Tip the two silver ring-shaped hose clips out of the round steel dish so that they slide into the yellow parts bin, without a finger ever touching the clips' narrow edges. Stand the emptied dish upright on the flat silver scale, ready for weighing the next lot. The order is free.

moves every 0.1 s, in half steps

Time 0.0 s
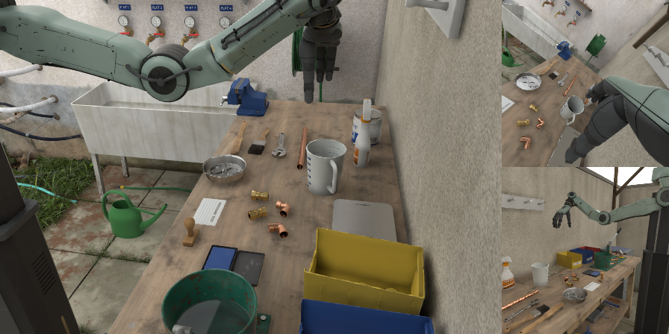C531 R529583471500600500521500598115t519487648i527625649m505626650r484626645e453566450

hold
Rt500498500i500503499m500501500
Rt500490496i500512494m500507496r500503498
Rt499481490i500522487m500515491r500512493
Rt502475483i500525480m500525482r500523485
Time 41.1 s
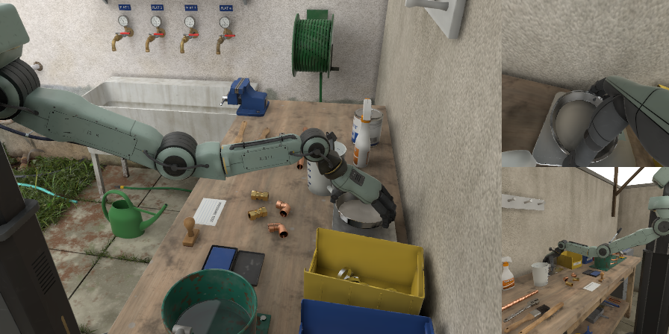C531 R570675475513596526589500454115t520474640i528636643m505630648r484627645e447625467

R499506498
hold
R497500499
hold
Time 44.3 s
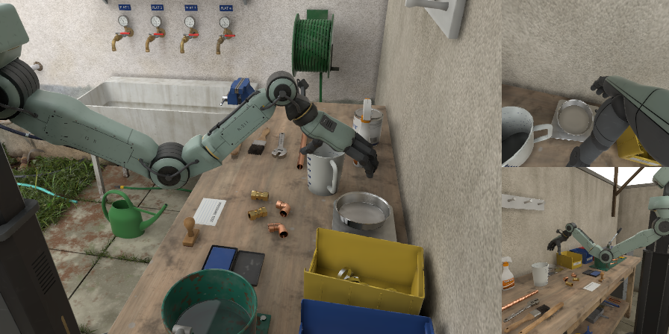C531 R550638479514595526589499454115t519463632i528649633m505649634r484650630e442633469

hold
hold
hold
hold
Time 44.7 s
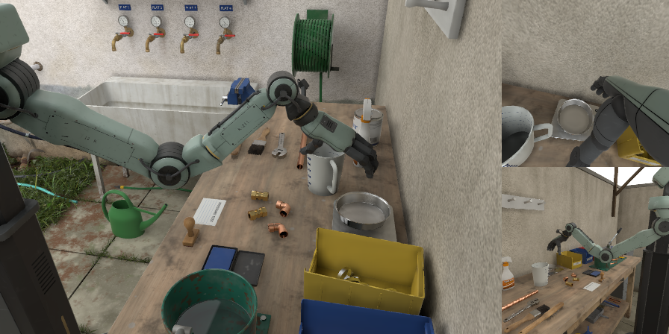C531 R550639479514596526589500454115t519463632i528649633m505649634r484650630e442633469

hold
hold
hold
hold
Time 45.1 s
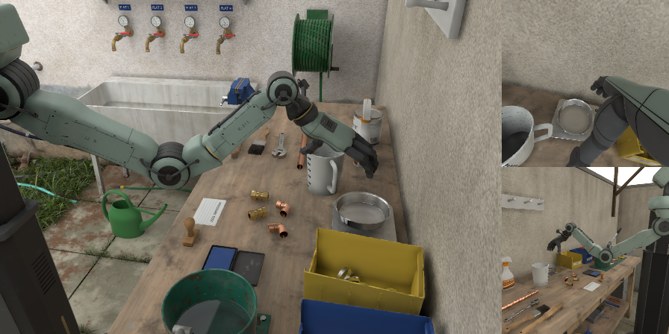C531 R550639479514596526589500454115t519463632i528649633m505649634r484650630e442633469

hold
hold
hold
hold
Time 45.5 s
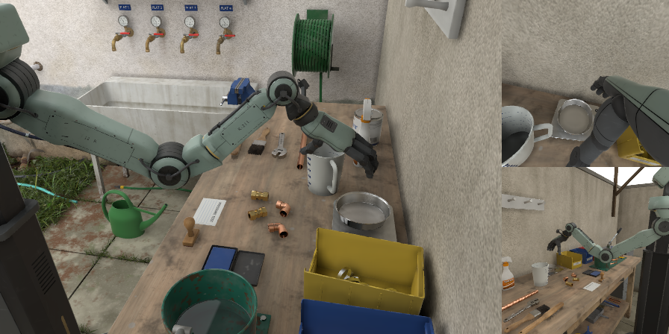C531 R550639479514596526589500454115t519463632i528649633m505649634r484650630e442633469

done
